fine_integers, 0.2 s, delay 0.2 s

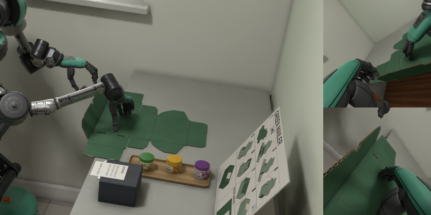R 583 -11 11, 19 1 -98, 0 100 1, 96, tips 15 -18 120, 21 112 121, 4 112 122, -13 113 118, -28 110 98. L 420 113 84, 37 15 -92, -84 -37 -40, 59, tips 15 -10 125, 21 -84 125, 4 -83 125, -12 -84 122, -28 -86 109. Base. Camera 841 -1755 975, -6 89 -45, 99 12 11
58266,-1110,1128,65,29455,150,9600,1492,-1839,11956,2125,11173,12073,386,11216,12185,-1269,11252,11848,-2818,10979,9829,41965,11294,8367,-23345,15237,-3352,5853,1493,-998,12470,2111,-8368,12524,409,-8336,12515,-1223,-8433,12178,-2775,-8638,10910,0,0,0

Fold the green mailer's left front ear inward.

58228,-1236,373,24,29540,-3,9600,1623,-1446,12146,2167,11073,12115,597,10919,12366,-1263,11257,11843,-2807,10993,9863,41740,14343,4572,-23609,14748,-3118,6405,1490,-668,12470,2111,-8700,12524,408,-8687,12514,-1224,-8768,12178,-2772,-8708,10911,9,-1,0
